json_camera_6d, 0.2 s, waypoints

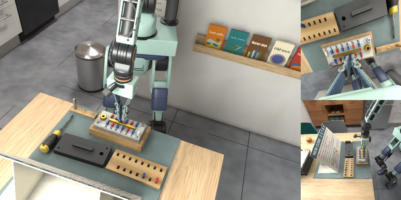R -108 56 1052, -10 73 68, -94 -30 19, 6. Base. Camera 864, 9 -73 -68
{"arm": {"position": [-0.108, 0.056, 1.052], "rotation": [-0.340, 0.619, -0.708, -0.935, -0.301, 0.186], "gripper": 0.006}, "base": [0.000, 0.000, 0.000]}

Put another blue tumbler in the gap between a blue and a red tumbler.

{"arm": {"position": [-0.109, 0.065, 1.060], "rotation": [-0.340, 0.618, -0.709, -0.935, -0.300, 0.187], "gripper": 0.004}, "base": [0.000, 0.000, 0.000]}
